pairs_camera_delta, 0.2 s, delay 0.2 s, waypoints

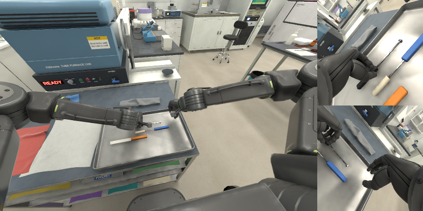R 76 44 549, 0 69 72, -39 -66 64, 28, tips 12 19 104, 18 59 105, 3 60 105, -11 60 102, -24 61 91. L -100 103 578, 0 69 72, 0 72 -69, 8, tips 13 -27 105, 17 -49 106, 4 -47 105, -11 -44 102, -23 -44 92. Base. Camera 506, 0 -69 -72

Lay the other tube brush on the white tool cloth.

R: position x=-1 y=+1 z=+0 rotation rx=-0.1 ry=+0.3 rz=+0.3 grip=+1 thumb thumb_x=+0 thumb_y=+0 thumb_z=+0 index index_x=+0 index_y=+0 index_z=+0 middle middle_x=+0 middle_y=+0 middle_z=+0 ring ring_x=+0 ring_y=+0 ring_z=+0 little little_x=+0 little_y=+1 little_z=+0 | L: position x=-8 y=-19 z=-18 rotation rx=+0.1 ry=+0.0 rz=-0.4 grip=-8 thumb thumb_x=+1 thumb_y=-15 thumb_z=-5 index index_x=+0 index_y=+9 index_z=-3 middle middle_x=+0 middle_y=+4 middle_z=-2 ring ring_x=+1 ring_y=+2 ring_z=+0 little little_x=+0 little_y=+0 little_z=+0 | base forward=+0 left=+1 turn_left=+0.0
